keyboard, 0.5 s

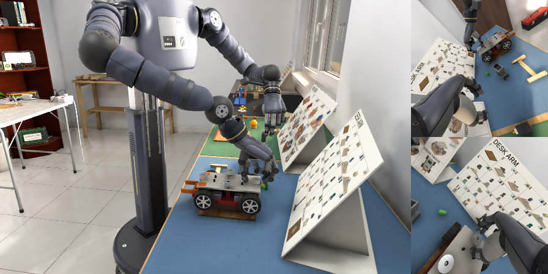R 138 363 691, 0 100 0, 100 0 -5, 37, tips 15 21 124, 24 73 125, 6 73 125, -10 40 66, -22 39 60. L 231 321 988, 0 100 0, 7 0 100, 37, tips 14 -20 125, 23 -73 125, 7 -73 125, -10 -40 66, -21 -39 59. Base. Camera 1216, 0 33 94, 100 0 0

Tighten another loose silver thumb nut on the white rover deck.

R> r1 e3 x35 thumb 3 30 -10 index -2 -16 -4 middle 0 -16 -4 ring 0 0 -2 little 1 0 -3
